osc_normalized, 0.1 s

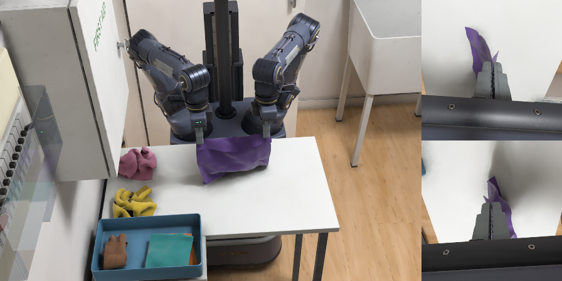R 460 -99 1072, 6 0 -100, -100 -4 -6, 2. L 449 109 1073, 6 0 -100, 100 5 5, 2. Base. Camera 1709 -53 2169, -75 -1 -66, 3 100 -5

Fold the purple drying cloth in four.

[-0.062, 0.079, 0.051, 0.000, 0.018, -0.025, 1.00, -0.047, 0.079, 0.049, -0.002, 0.019, -0.025, 1.00, 0.000, 0.000, 0.000]
